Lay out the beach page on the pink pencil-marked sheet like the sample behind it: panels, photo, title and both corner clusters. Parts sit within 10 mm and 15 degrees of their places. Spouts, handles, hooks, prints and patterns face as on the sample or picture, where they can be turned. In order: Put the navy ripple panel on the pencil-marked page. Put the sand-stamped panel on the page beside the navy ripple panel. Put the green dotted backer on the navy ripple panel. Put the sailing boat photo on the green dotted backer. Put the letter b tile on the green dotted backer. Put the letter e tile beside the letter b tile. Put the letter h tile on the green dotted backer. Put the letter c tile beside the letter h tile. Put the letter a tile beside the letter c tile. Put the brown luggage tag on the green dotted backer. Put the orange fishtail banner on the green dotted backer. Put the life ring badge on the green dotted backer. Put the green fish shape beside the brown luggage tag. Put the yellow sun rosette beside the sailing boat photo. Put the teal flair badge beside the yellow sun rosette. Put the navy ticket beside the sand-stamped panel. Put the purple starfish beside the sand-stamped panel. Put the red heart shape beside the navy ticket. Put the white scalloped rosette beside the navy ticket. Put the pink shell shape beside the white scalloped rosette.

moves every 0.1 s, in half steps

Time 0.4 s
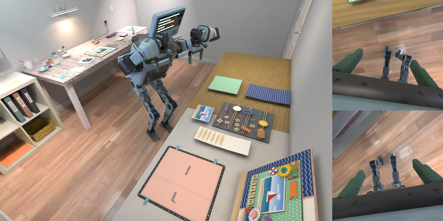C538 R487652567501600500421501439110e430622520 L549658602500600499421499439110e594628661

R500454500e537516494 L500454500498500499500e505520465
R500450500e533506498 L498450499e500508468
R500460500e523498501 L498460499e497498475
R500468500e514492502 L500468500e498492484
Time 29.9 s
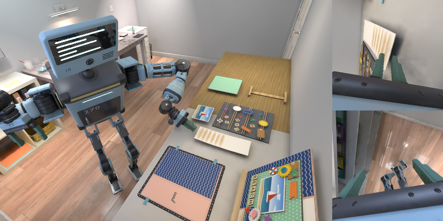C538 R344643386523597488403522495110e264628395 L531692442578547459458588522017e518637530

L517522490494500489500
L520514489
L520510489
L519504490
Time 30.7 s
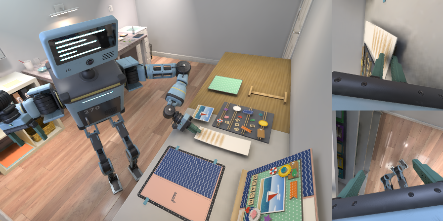C538 R344643386523597488403522495110e264628395 L537695438580544458461590520017e518638526

L499500502500500500493
hold
L500502500500500500494
L500502500500500500496
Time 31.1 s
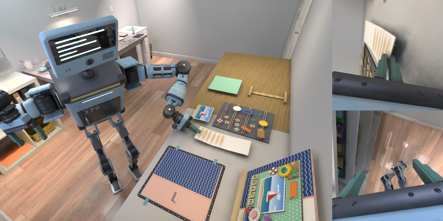C538 R344643386523597488403522495110e264628395 L537695438580543458461590520006e518638526

hold
hold
L498504499500500500497
L498502499
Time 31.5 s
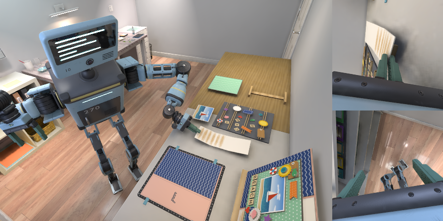C538 R344643386523597488403522495110e264628395 L537695438581542458463591519005e518638526

L499504502
L499498502
L500494500500500500500
L500490500499500497500
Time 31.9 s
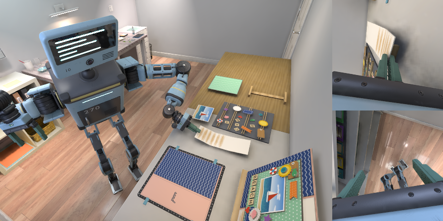C538 R344643386523597488403522495110e264628395 L537694438581542458463591519004e518638526

L500488500497500497500
L500486500497500497500
L500484500498500495500
L503484499498500495492
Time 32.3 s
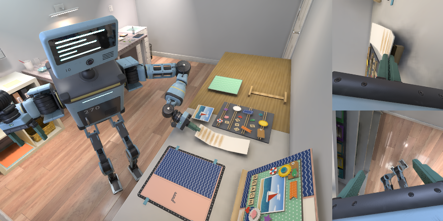C538 R344643386523597488403522495110e264628395 L537691438582537457467593517002e518638527

L505484498498500495500
L505486498498500495500
L503486499
L500480500497500497500
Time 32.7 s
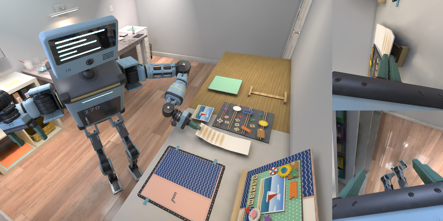C538 R344643386523597488403522495110e264628395 L538687438583534457469594516002e518637527

L497470501497500497500
L495458502498500495500
L493446501
L492438503498500495500e498480514
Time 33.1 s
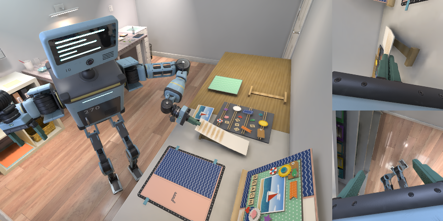C538 R344643386523597488403522495110e264628395 L536677438584531456472595514002e518636530

L492434503496502494500
L492434503496500494500
L494434504498500495500
L492440503498500495500
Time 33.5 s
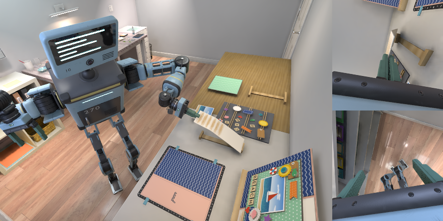C538 R344643386523597488403522495110e264628395 L535663439585527455476596512002e517632533

L495450502498500495500
L497464501
L497476501499500497500
hold
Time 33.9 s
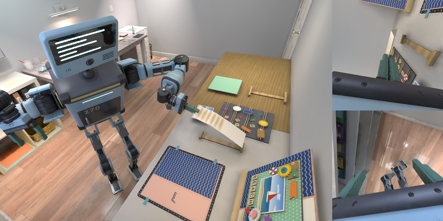C538 R344643386523597488403522495110e264628395 L534656440586524455478597511002e517631535

hold
hold
L497500492
L493498484
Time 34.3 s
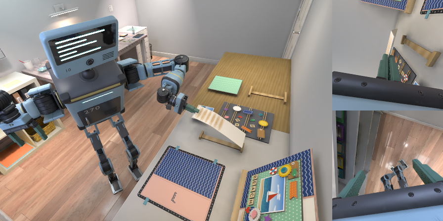C538 R344643386523597488403522495110e264628395 L533656439586524455479597511002e517631534

L487498473e508486460
L482498460
L474496446501500503500
L468496435
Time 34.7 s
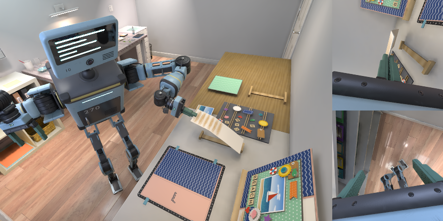C538 R344643386523597488403522495110e264628395 L529655429586525455477597512002e518628523

L462496428
L459496425e495484401
L457498424501500503500e488484402
L455496425e482488406
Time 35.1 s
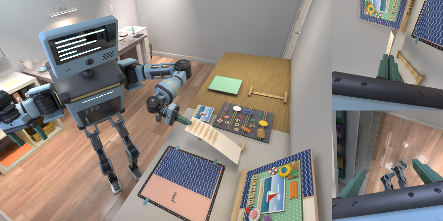C538 R344643386523597488403522495110e264628395 L520655413585527455476596512002e517625502

L453498425e479492409
L452500427
L451500428501502503500
L449498430
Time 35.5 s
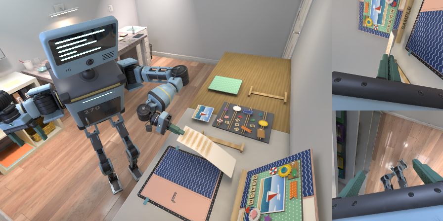C538 R344643386523597488403522495110e264628395 L509654397585528455475596513002e512624482

L446500431501500503500
L444502432e453498420
L443502434
L442504435502500501500
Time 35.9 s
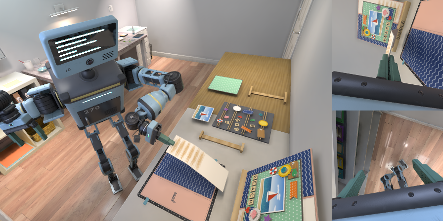C538 R344643386523597488403522495110e264628395 L497655382585529456474596513002e502625466

L441506437501500503500
L439506438501502503500
L435506441e438506440
L434508445501500503500e436502446
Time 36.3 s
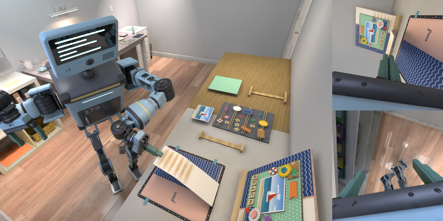C538 R344643386523597488403522495110e264628395 L484656369584531456472595514002e490627452

L437510448
L439516454500500504500
L456532469503502508500
L474544485504502510500
